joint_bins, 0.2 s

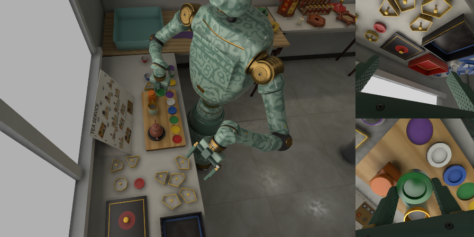R joints 23 41 -48 130 94 -135 80, 293 -187 134, 0 0 -100, -54 84 0, 54. L joints 14 49 -9 129 66 -101 66, 466 331 269, 64 0 -77, -1 100 0, 110. Torso joints 413. Base. Camera 728 472 1095, -35 -39 -85, -79 62 4

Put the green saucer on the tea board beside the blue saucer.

136 98 110 109 118 120 142 103 127 128 128 128 127 129 128 255 129 128 128 128
